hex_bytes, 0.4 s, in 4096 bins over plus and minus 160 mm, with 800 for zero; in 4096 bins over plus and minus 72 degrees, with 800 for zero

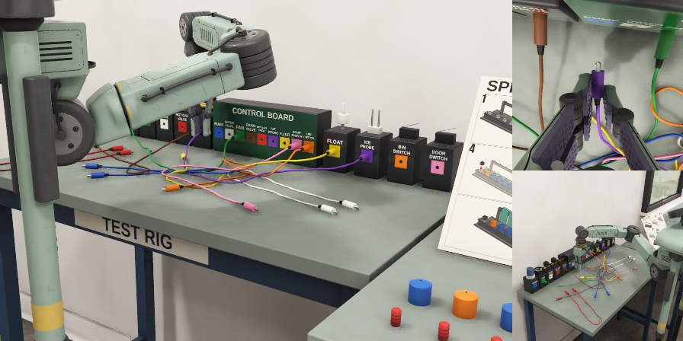R -128 320 1562, 3 100 6, 88 0 -48, 11. Base. Camera 394, 0 26 96, 100 -1 0

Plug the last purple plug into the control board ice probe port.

7AFA775EF7FA804838FF8800800800
